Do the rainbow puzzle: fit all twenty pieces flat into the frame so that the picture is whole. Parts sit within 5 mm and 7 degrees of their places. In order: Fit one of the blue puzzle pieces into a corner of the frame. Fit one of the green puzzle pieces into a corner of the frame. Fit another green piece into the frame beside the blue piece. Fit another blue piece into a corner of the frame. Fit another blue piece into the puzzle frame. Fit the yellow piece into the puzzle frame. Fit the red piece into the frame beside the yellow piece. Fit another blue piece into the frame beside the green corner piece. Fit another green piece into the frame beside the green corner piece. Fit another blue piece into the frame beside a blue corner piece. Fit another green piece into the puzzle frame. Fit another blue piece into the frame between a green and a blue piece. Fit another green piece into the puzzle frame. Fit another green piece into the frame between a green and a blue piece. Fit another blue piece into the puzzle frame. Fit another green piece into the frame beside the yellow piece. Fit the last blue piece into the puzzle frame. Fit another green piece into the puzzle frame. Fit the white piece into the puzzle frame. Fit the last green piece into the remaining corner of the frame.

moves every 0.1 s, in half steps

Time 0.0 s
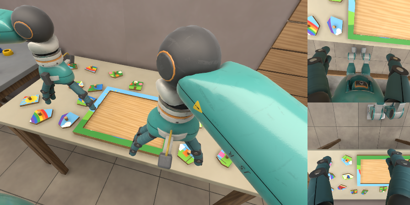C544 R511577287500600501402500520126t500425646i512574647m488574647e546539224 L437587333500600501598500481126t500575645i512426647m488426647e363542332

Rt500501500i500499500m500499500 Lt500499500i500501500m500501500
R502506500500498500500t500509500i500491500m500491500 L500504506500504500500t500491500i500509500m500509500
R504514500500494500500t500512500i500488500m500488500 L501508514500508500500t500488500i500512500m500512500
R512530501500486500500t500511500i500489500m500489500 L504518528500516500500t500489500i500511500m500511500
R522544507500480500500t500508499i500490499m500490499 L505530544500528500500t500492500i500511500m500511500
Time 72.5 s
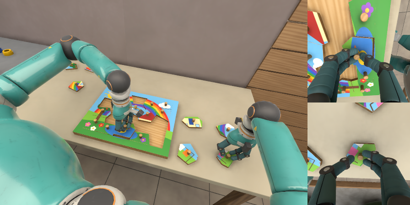C544 R580630314500600500599500485016t500483646i512515647m488516647e558575243 L477628340500600500462500407002t500510645i512490646m488490647e422570392

R500512500t500506500i500494500m500495500 L500508496
R500504500t500506500i500494500m500495500 L500504494
Rt500505500i500494500m500495500 L500502494
Rt500506500i500494500m500495500 L500502494
Rt500502499i500498499m500499499 L500502496
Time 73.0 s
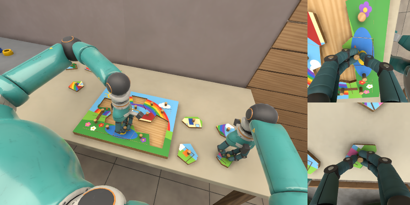C544 R580632314500600500599500485002t500489646i512508647m488510647e558576243 L477630339500600500462500407002t500510645i512490646m488490647e422571391

Rm500499499 L500504498
Ri500500499
hold
hold
R500488500 Lt500501500i500499500m500499500
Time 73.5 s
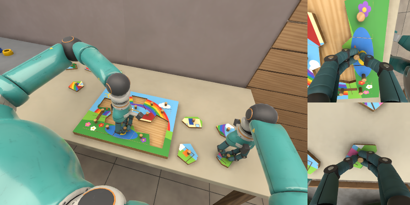C544 R580632314500600500599500485002t500490645i512507647m488511647e558576243 L477630338500600500462500407002t500509645i512490646m488490647e423571391

R500476500 L502502500t500506500i500494500m500495500
R496466502500502500500 Lt500513500i500489500m500489500
R488460505500504500500 Lt500514500i500488500m500488500
R473460510500506500500 L500498500t500512500i500490500m500489500
R455466515500510500500e498484506 L500490500t500509500i500492500m500492500
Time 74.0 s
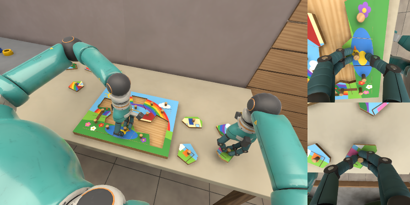C544 R576622315500600500598500481002t500490645i512507647m488511647e557574244 L477630338500600500462500407029t500524645i512478646m488477646e423571391

R431476524498516500500 L498480500t500503500i500496500m500496500
R414486531500522500500 L496472504500498500500t500499500i500499500m500500501
R398494536500526500500 L485470517500490500500i500501500m500502500
R392498537500526500500 L472472534500480500500m500502500
R388500539500526500500 L455480555500470500500e432480528
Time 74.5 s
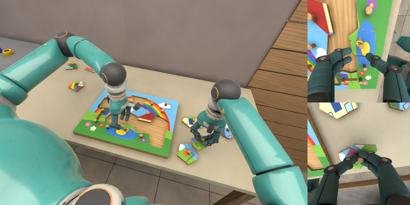C544 R550620324501600500592499461002t500490645i512507647m488511647e558574251 L473623344500600500472500404031t500525645i512476646m488476646e418567393

R388500539500528502500 L440488572500460500500
R388498539500528502500 L431496584500452500500
R388500539500528500500 L425500589500450502500
R388500539500528500500 L423500591500448502500
R388500539500528502500e483498589 L423500593500448500500
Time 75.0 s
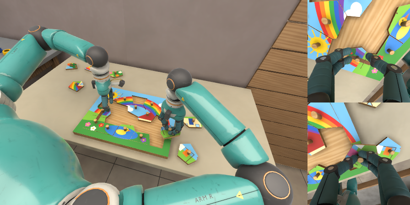C544 R520620335500600500579500439002t500490645i512507647m488511647e558577271 L453622367500600500517500401031t500525645i512476646m488477646e389566401

R388498539500528502500 L423500593500448500500e380498499
R388498539500528500500 L423500591500448500500e389494489
R388500539500528500500 L425500591500448502500e399494482
R390500539502528500500 L425502591500448502500
R390500537502528500500 L425500591502450500500
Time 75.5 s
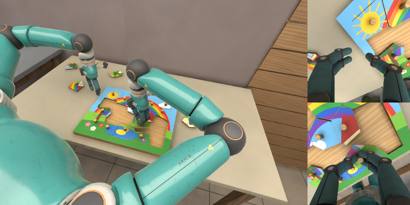C544 R490620346501600500561500421002t500490645i512507647m488511647e547576298 L433622392500600499562499421031t500525645i512476646m488477646e360566398

R390500539500528502500 L423500593502450500500
R398502534500526502500 L423500593500448502500
R410504531500522500500 L425502593500448502500
R429508524502518500500 L425500591502448500500
R449514517502512502500 L423500591502448500500
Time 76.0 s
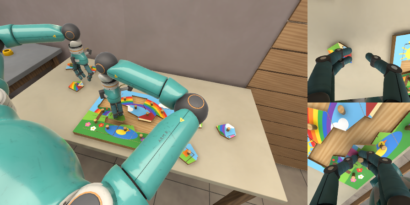C544 R466621355501600500544500410002t500490645i512507647m488511647e530574318 L412622418501600500591499460031t500525645i512476646m488477646e343567391

R471518510500508502500 L425500591500448502500e473498484
R486522505 L425500593500450502500e483496489
R494516502 L425500593502450500500e492498494
L425502591502448500500
R500500500502500500500 L425500593502448502500
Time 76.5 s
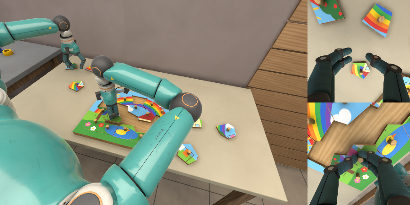C544 R462625356500600500542500409002t500490645i512507647m488511647e527576321 L392622443501600500600499507031t500525645i512476646m488477646e339567389

L425500591502448502500
L429500586502452500500
L437500578500456500500
L448500565500464502500
L461500550502472502500
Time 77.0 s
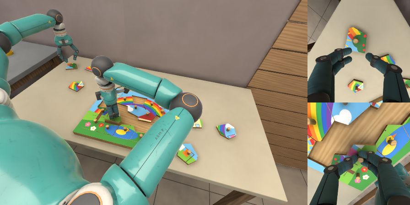C544 R462625356500600500541500409002t500490645i512507647m488511647e527576321 L375622463500600499589500546031t500525645i512476646m488477646e346570393

L474502534502482502500
L485504521502490500500
L495504510
L498502502500498500500
hold
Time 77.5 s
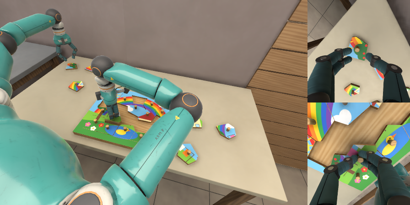C544 R462625356500600500541500409002t500490645i512507647m488511647e527576321 L372623467500600500585500553031t500525645i512476646m488477646e350571396

hold
R502504502 L500512500t500497500i500503500m500504500
R502508502500498500500 L498526498t500496500i500504500m500505500
R502512502 L498536498
R500514500 L500536498t500496500i500504500m500505500
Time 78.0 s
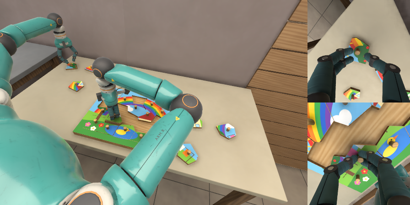C544 R463627356500600500542500409002t500490645i512507647m488511647e527577321 L371629467500600500585500552023t500521645i512480646m488481646e349572395

R500514500 L500532498t500496500i500504500m500505500
R500510500 L500524500i500504500m500505500
R498506498 Lt500496500i500504500m500505500
R496504496 Lt500496500i500504500m500505500
R496504496 L500500500i500504500m500505500
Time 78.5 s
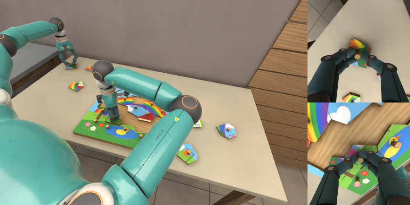C544 R462629356500600500542500409002t500490645i512508647m488511647e527579321 L372633467500600500585500552011t500515645i512486646m488488647e348574395

R496502496 Lt500496500i500504500m500505500
R496502498 Li500504500m500505500
R498502498 Lt500496501i500504501m500505500
Lt500496500i500504500m500504500
R500502500 Lt500500499i500500499m500501500
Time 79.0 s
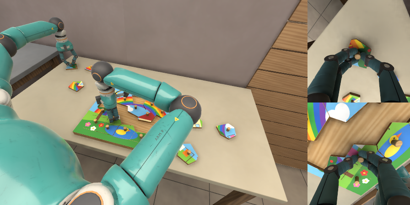C544 R462629355500600500542500409002t500490645i512508647m488511647e527579321 L372633467500600500585500552002t500511646i512490647m488494647e348574395

Lt500500499i500500499
hold
L500498500t500498500i500501500
Rt500497500i500503500m500502500 L500488500
R498500498t500491500i500510500m500508500 L500476500i500502500
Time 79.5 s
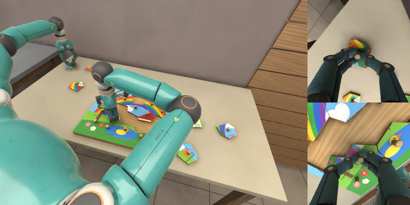C544 R462629355500600500542500409004t500489645i512509647m488511647e527579321 L372631467500600500585500552003t500511645i512489647m488494647e348574395

Rt500487500i500514500m500512500 L502466496502502500500m500501500
Rt500489500i500514500m500511500 L509460489500508500500e496478492
R500494500i500509500m500507500 L521462477500516502500m500501499
R502490500i500504500 L536466464500526502500
R504480500 L551476443500538500500
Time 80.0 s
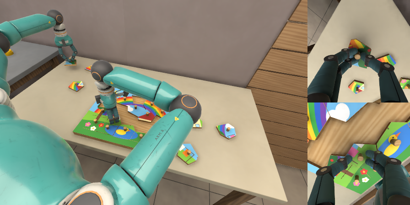C544 R462628355500600500542500409030t500476645i512524647m488523647e527578321 L377622461500600501592500539002t500511646i512489647m488494646e345569393

R506472498 L566486428500550498500
R519470491 L577494415498558500500
R539472482500502500500 L585500411498562500500
R566480472500504500500 L587500409498562500500
R586490463500504500500 L585500407498564498500
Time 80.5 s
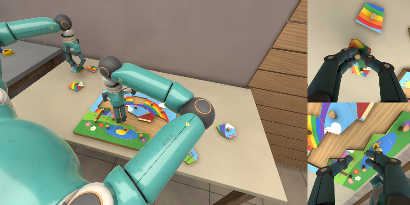C544 R473621350500600501541501409030t500476645i512524647m488523647e534575315 L399620437500600501599501484002t500511646i512489647m488494646e340567389

R600496456500504500500e575498415 L585500407498564498500
R607500451498506500500e572496403 L587500407498564500500e525492513
R609500449498506500500 L587500409500562500500
R609502449498506500500 L585500409500562498500
R609502451 L583500409498564498500
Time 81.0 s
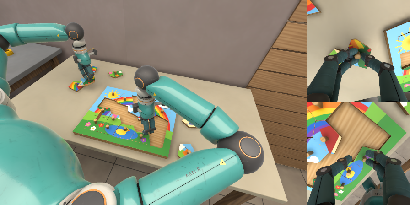C544 R502621336499600500536500407030t500476645i512524647m488523647e552575288 L421620412500600501573500431002t500511646i512489647m488494646e347566393

R609502451500504498500 L585500409498564500500
R609500451500506498500 L585500409498562500500e574498528
R607500451498506500500 L583498409498562500500e584496525
R601502454498506500500 L577500415498558500500e583498521
R594502458 L570504426500552498500e579502515
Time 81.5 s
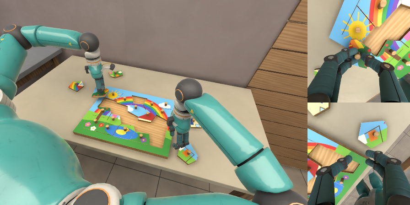C544 R530621323499600500531500405030t500476645i512524647m488523647e558573258 L443621387500600500524500403002t500511646i512489647m488494646e367566400

R576500467500504498500 L553508443500540498500e563506510
R559500474 L538512460500528500500e549508507
R539504482500502500500 L523522477498516500500e530508504
R523506489 L513526487498508500500
R510504495
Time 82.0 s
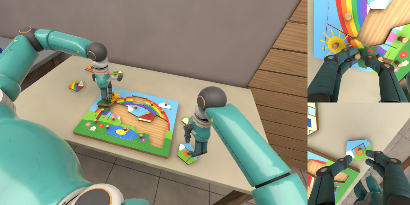C544 R542622317500600500530500405030t500476645i512524647m488523647e557571245 L451625379500600500504500400002t500511646i512489647m488494646e379568402

L500504498
L498500500500500498500
hold
hold
R500512502t500504500i500496500m500496500 L502504500
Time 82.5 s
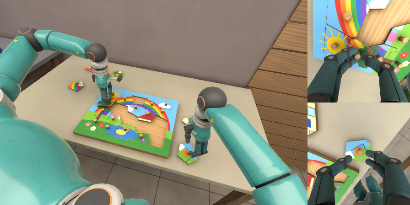C544 R542622317500600500530500405030t500476645i512524647m488523647e557571245 L451625379501600500504500400002t500511646i512489647m488494646e378568402

R500526502t500505500i500495500m500495500 L502508502500502500500
R500534502i500495500m500495500 L502512502
R500536500t500505500i500495500m500495500 L500512500
R500532500t500504500i500495500m500495500 L500512500
R500524498t500505500i500495500m500495500 L500512500
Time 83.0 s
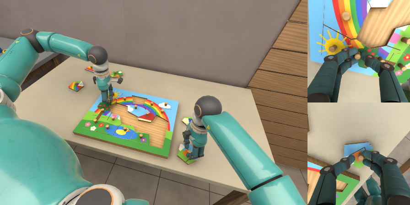C544 R542631318500600500530500405015t500483645i512516647m488516647e558573245 L451628379501600500503500400002t500511646i512489647m488494646e379570402

R500512500t500505500i500495500m500495500 L500508500
Rt500504500i500495500m500495500 L500506500
Rt500505500i500495500m500495500 L500504500
Rt500505500i500494500m500495500 L498504500
Rt500505500i500494500m500495500
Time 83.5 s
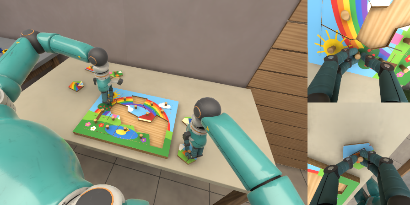C544 R542632318500600500530500405003t500490646i512510647m488510647e558574245 L451630379501600500503500400002t500511646i512489647m488494646e379571402

Rt500499500i500494500m500494500
Rt500501499i500498499m500498499 L500502500
hold
R500498500
R500488500 L500502502t500499500i500501500
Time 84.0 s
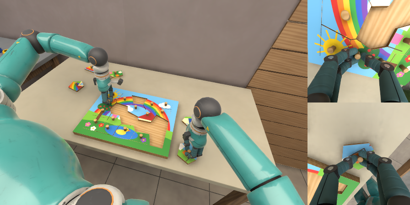C544 R542632318500600500530500405002t500489646i512508647m488508647e558574245 L451630379501600500503500400002t500511646i512490647m488494646e379571402

R500476500 Lt500501500i500499500m500499500
R496466502 Lt500502500i500497500m500497500
R488462507500498500500 Lt500504500i500496500m500496500
R475462518500492500500 L500496502t500505500i500495500m500495500
R460466526500488500500e503494542 L500490502t500514500i500486500m500485500
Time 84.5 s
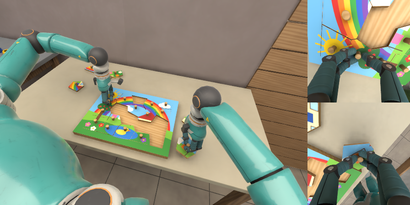C544 R538622320500600500533500406002t500489646i512508647m488508647e558573248 L451629380501600500503500400011t500516645i512485647m488490646e379571402

R438476540500482500500 L498480502t500511500i500489500
R419486549500476500500 L494472502t500507500i500493500
R405494558500472500500 L481468513t500501500
R400498562500470500500 L463472524
R398500562500470500500e477508616 L440482540500498500500
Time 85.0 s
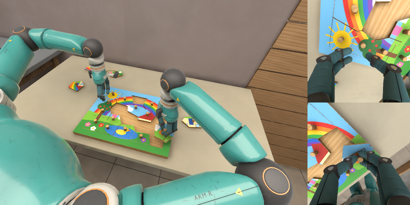C544 R515620335500600500555500417002t500489646i512508647m488508647e557575272 L445622383501600500503500400030t500524646i512477647m488477646e373568401

R398500562500470500500 L421490553
R396498564500470500500 L407496560500498500500
R398500562500470500500 L402500564500498502500e398492464
R407500558502472502500 L398502568500496502500e401488456
R417502549502474502500 L400500568
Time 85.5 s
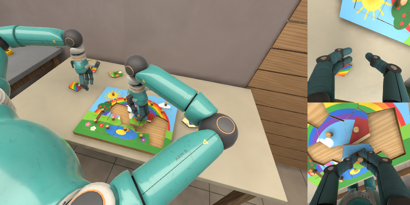C544 R489620352500600500576500434002t500489646i512508647m488508647e545577302 L420622401501600500506500400030t500524646i512477647m488477646e347566393

R434508540502480500500 L406500562
R454514529500486500500 L413502557500498502500
R473520518500492502500 L429502546
R487522509 L446500535502498500500
R496516502 L465502524
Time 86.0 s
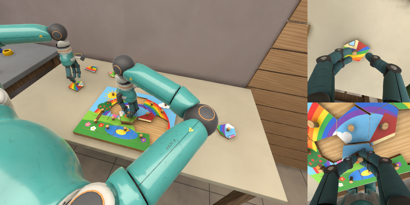C544 R479624358500600500581500442002t500489646i512508647m488508647e536579313 L400622414501600500508500400030t500524646i512477647m488477646e332565383

L479506515
L490506507
hold
hold
R500506500500496498500 L500512502t500496500i500504500m500503500
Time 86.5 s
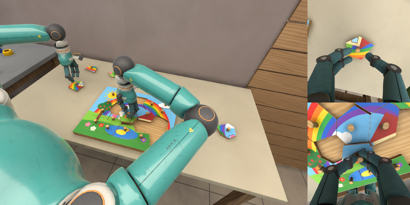C544 R479625358500600500582500442002t500489646i512508647m488508647e537579312 L398623415501600500508500400030t500524646i512477647m488477646e330565382

R500510500 L498526502t500495500i500505500m500504500
R498514500498498500500 L498534500t500495500i500505500
R498514500498498500500 L500536500t500495500i500505500m500504500
R500514500 L500530500t500495500i500505500m500504500
R500510500 L500524500t500495500i500505500m500504500
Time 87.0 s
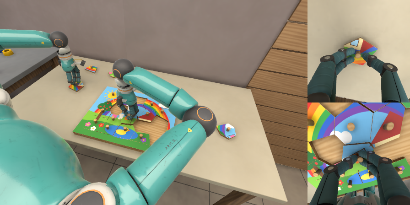C544 R479628358501600499583499444002t500489646i512508647m488508647e536581313 L398632416500600500508500400015t500516645i512484647m488483646e330566382

R502508500 L500512500t500495500i500505500m500504500
R502506498 L500504500t500495500i500505500m500504500
R502504498 Lt500495500i500505500m500504500
R500502500 Lt500495500i500505500m500504500
R500502500 Lt500495500i500505500m500504500
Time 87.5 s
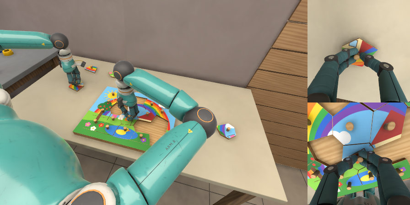C544 R479629357501600499583499444002t500489646i512508647m488508647e537582313 L398633416500600500507500400003t500510646i512491647m488488647e331566382

Lt500500499i500506500m500499500
Lt500499499i500501499m500501500
hold
Ri500500499 L500498500i500498499m500502499
Rt500498500i500503500m500503500 L500488500t500498499i500499500
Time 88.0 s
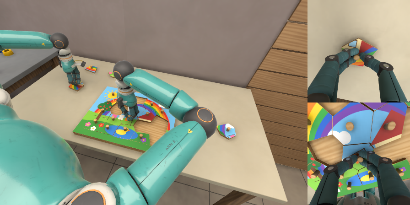C544 R479629357500600499583499444002t500489645i512508647m488508647e537582313 L398633416500600500508500400002t500510645i512492646m488488647e331566382

Rt500491500i500510500m500510500 L500476500
Rt500487500i500514500m500514500 L504466498500496500500m500501500
R500500498t500488500i500512500m500512500 L512462493500492502500i500501500
R500496498t500490500 L525462486500482502500t500499500
R502490500 L541466478500470500500
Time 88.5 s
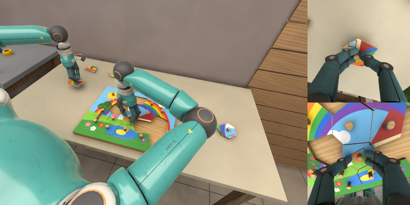C544 R479629357500600499583499444031t500475645i512522647m488523647e537582313 L402623414500600500518500402002t500509645i512492647m488488647e332566383

R502480502t500499500 L562476466500456500500
R506472500 L578488457498442500500e552498537
R524470499500502500500t500502500 L591494452498432500500
R544472497500504500500 L599498448500428500500
R570480494500506500500 L601500444500426500500
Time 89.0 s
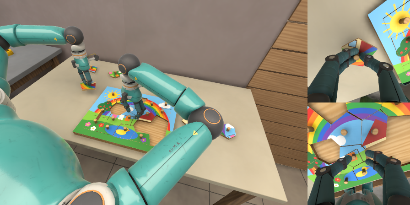C544 R486622357500600499582499443031t500475645i512523647m488523647e539578310 L425620401499600500568500427002t500509646i512492647m488488647e348566393

R592490492500506500500 L599500446500424500500
R608496490500506500500e548494433 L599500446500424498500e596498530
R616500491500506500500 L601500446500424498500e602492522
R618500491500508500500 L601500446500424500500e607492516
R618502491500508500500 L599500446500424500500e609492507
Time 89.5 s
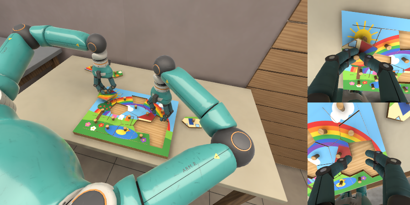C544 R516621354500600499578500437031t500475645i512523647m488523647e551578292 L452620386500600500599500488002t500509646i512492647m488488647e375565401

R618500491500508500500 L599500446500424500500e606486498
R618500489500508500500 L601498446500424498500
R618502489500508498500 L601500446500424500500
R618502491500508498500 L599500446500424500500
R618502491500508498500 L599500446500424498500
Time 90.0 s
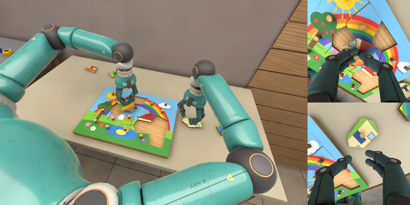C544 R548621350500600499573500432031t500475645i512523647m488523647e556578279 L479620371500600500583500556002t500509646i512492647m488488647e405563397

R618500491502506500500 L599498446500424498500
R620500491502506500500 L599498446500426500500
R618500491500508498500 L599500446500426500500
R610502491500508498500 L591502450500432498500
R600502494500506498500 L582502457500440498500
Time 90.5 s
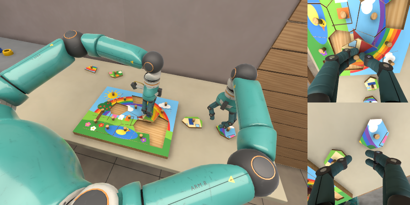C544 R580622347499600500568500427031t500475645i512523647m488523647e556578278 L505620356500600500531500595002t500509646i512492647m488488647e431561382

R582500495500504498500 L562506466500452500500
R562500496500504498500 L545514475500464500500
R542502497 L527520486500478498500
R524504501 L514524493500490498500
R510502501 L506516498
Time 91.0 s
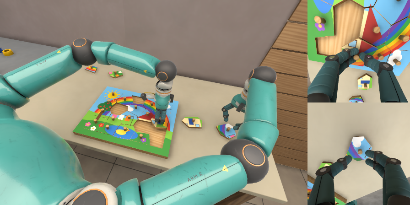C544 R593622346500600500567500425031t500475645i512523647m488523647e554578284 L514625351500600500508500600002t500509646i512492647m488488647e441564374

hold
R500500500500502500500
hold
R500500500
R500502500t500504500i500496500m500496500
R500512500i500495500m500495500 L500504500500502500500e498492498
